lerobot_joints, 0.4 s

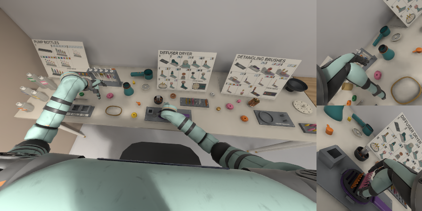R joints 19 9 -48 89 14 -87 83, 412 -21 65, 0 0 -100, 100 -2 0, 36, tips 13 6 105, 13 73 105, 5 37 59. L joints 9 46 -3 105 63 -84 40, 455 381 202, -1 0 -100, -100 2 1, 81, tips 13 10 103, 18 -89 104, 3 -89 105. Torso joints 386. Base. Camera 68 6 722, 51 3 -86, 7 -100 0
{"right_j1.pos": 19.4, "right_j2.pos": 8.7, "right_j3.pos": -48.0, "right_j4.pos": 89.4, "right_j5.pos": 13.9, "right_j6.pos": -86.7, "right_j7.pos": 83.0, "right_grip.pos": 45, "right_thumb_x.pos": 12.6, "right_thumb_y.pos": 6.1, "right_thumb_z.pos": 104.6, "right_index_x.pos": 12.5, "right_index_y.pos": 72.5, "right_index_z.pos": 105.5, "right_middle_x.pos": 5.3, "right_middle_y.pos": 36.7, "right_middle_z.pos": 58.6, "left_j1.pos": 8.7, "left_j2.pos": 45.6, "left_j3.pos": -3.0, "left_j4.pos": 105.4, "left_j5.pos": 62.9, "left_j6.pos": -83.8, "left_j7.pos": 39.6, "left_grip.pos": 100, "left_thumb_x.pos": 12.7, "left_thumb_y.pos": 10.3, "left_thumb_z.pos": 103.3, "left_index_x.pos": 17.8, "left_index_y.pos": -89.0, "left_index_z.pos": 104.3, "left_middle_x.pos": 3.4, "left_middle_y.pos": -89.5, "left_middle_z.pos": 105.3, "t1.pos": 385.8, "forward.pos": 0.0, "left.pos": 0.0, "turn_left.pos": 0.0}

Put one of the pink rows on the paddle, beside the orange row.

{"right_j1.pos": 20.0, "right_j2.pos": 7.7, "right_j3.pos": -49.4, "right_j4.pos": 84.4, "right_j5.pos": 11.1, "right_j6.pos": -83.6, "right_j7.pos": 84.0, "right_grip.pos": 26, "right_thumb_x.pos": 12.7, "right_thumb_y.pos": 8.8, "right_thumb_z.pos": 104.6, "right_index_x.pos": 12.6, "right_index_y.pos": 69.8, "right_index_z.pos": 105.5, "right_middle_x.pos": 5.3, "right_middle_y.pos": 36.7, "right_middle_z.pos": 58.5, "left_j1.pos": 8.7, "left_j2.pos": 45.6, "left_j3.pos": -3.0, "left_j4.pos": 105.4, "left_j5.pos": 62.9, "left_j6.pos": -83.8, "left_j7.pos": 39.6, "left_grip.pos": 100, "left_thumb_x.pos": 12.7, "left_thumb_y.pos": 10.3, "left_thumb_z.pos": 103.3, "left_index_x.pos": 17.8, "left_index_y.pos": -89.0, "left_index_z.pos": 104.3, "left_middle_x.pos": 3.4, "left_middle_y.pos": -89.5, "left_middle_z.pos": 105.3, "t1.pos": 385.7, "forward.pos": 0.1, "left.pos": -0.1, "turn_left.pos": 0.0}
